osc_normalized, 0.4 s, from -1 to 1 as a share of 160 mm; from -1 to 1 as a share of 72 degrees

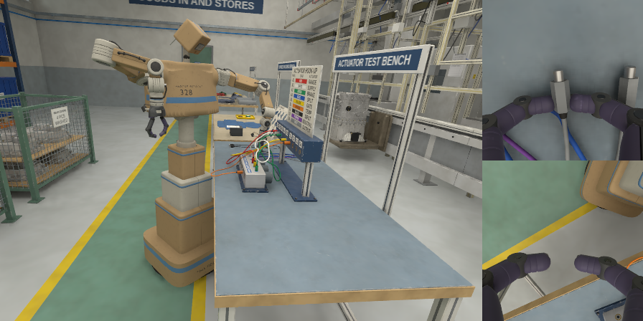R 298 -362 242, -1 0 -100, -29 96 0, 22, tips 0 -20 130, 0 19 131. L 248 447 -2, -12 -5 -99, -34 94 0, 11, tips 0 14 128, 0 -14 128. Base. Camera 1404 -972 550, -65 69 -32, 72 69 5

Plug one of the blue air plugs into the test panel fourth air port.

[-0.002, 0.005, 0.002, 0.000, 0.000, 0.000, 0.65, 0.000, 0.000, 0.000, 0.000, 0.000, 0.000, 0.161, -0.046, 0.212, 0.003, 0.000, 0.135, 1.00, 0.000, 0.008, 0.005, 0.000, -0.008, 0.011, 0.000, 0.000, 0.000]
